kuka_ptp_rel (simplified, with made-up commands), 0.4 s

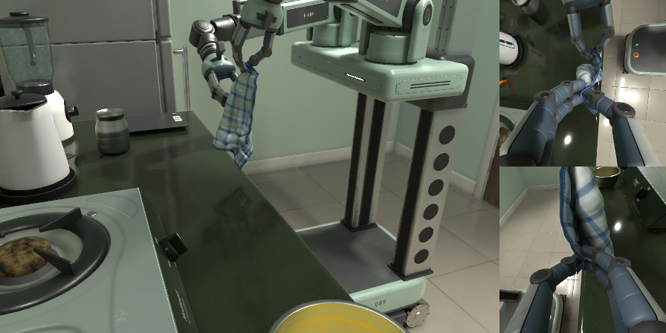R joints -20 84 137 56 -77 6, 547 216 188, -11 82 -57, 99 9 -5, 0, tips 0 -8 147, 12 4 148, -12 4 148. L joints 25 106 88 22 -101 -22, 546 302 294, 22 -31 -92, -97 0 -23, 0, tips 0 7 147, 12 -4 148, -12 -5 148. Torso joints 692. Camera 861 1181 462, -32 -86 -41, -94 35 0

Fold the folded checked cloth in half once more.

R: PTP_REL {A1 -3.96, A2 8.09, A3 -61.0, A4 -18.75, A5 0.51, A6 9.94}
L: PTP_REL {A1 0.20, A2 -0.90, A3 -35.3, A4 -3.22, A5 0.69, A6 -0.60}
